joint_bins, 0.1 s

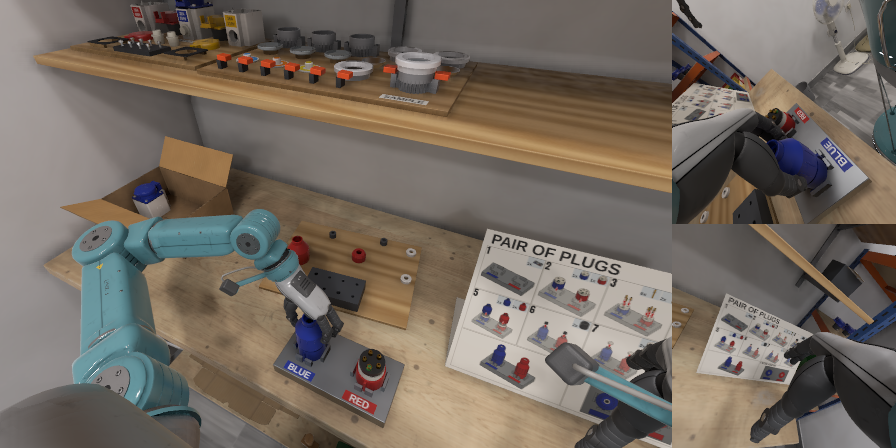R joints 116 21 -51 100 70 -113 66, 491 -75 342, 9 11 -99, 99 6 10, 96, tips 15 -12 123, 21 106 124, 4 106 125. L joints 116 95 -91 135 111 -66 -20, 351 288 105, 0 1 -100, -50 87 0, 52, tips 15 -12 125, 21 -79 125, 4 -79 125. Torso joints 245. Base. Camera 202 -31 668, 42 64 -65, 84 -55 0

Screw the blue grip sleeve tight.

128 128 128 128 128 128 128 255 128 128 128 128 128 128 128 128 128 125 120 128 116 146 119 91 98 128 128 128 128 129 128 128 128 128 128 128 128 128
